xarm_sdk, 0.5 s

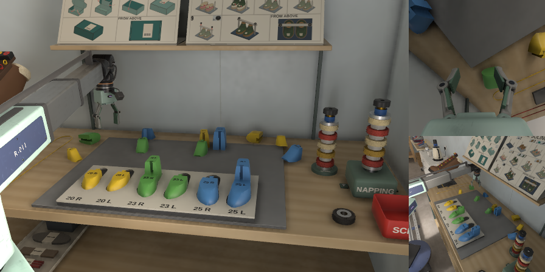R 656 581 74, -8 -4 -100, -99 -11 8, 72. Base. Camera 38 -641 532, 63 68 -37, 73 -68 -2
arm.set_servo_cartesian([656.0, 580.8, 74.5, 175.3, -1.8, -83.3])
arm.set_gripper_position(633)
base.move(0.0, 0.0, 0.0)

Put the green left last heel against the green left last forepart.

arm.set_servo_cartesian([599.4, 636.4, 60.6, 176.9, -0.1, -73.4])
